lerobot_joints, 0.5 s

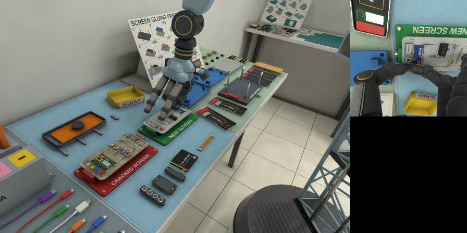R joints 20 51 1 111 9 16 -77, 640 -180 840, 5 5 -100, 65 76 7, 7, tips 0 -17 158, 30 119 162, 0 14 160, -30 119 161. Torso joints 624. Camera 740 554 1285, -12 -82 -56, -99 7 10
{"j1.pos": 20.0, "j2.pos": 51.4, "j3.pos": 1.4, "j4.pos": 110.8, "j5.pos": 8.8, "j6.pos": 16.4, "j7.pos": -77.3, "grip.pos": 4, "thumb_x.pos": 0.0, "thumb_y.pos": -16.5, "thumb_z.pos": 157.7, "index_x.pos": 30.3, "index_y.pos": 119.3, "index_z.pos": 161.5, "middle_x.pos": 0.0, "middle_y.pos": 13.6, "middle_z.pos": 160.2, "ring_x.pos": -30.3, "ring_y.pos": 119.2, "ring_z.pos": 161.2, "t1.pos": 624.3}

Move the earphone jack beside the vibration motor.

{"j1.pos": 20.0, "j2.pos": 51.4, "j3.pos": 1.4, "j4.pos": 110.7, "j5.pos": 8.8, "j6.pos": 16.4, "j7.pos": -77.2, "grip.pos": 5, "thumb_x.pos": 0.0, "thumb_y.pos": -17.5, "thumb_z.pos": 157.7, "index_x.pos": 30.3, "index_y.pos": 119.2, "index_z.pos": 161.6, "middle_x.pos": 0.0, "middle_y.pos": 14.6, "middle_z.pos": 160.2, "ring_x.pos": -30.3, "ring_y.pos": 120.0, "ring_z.pos": 160.4, "t1.pos": 624.3}
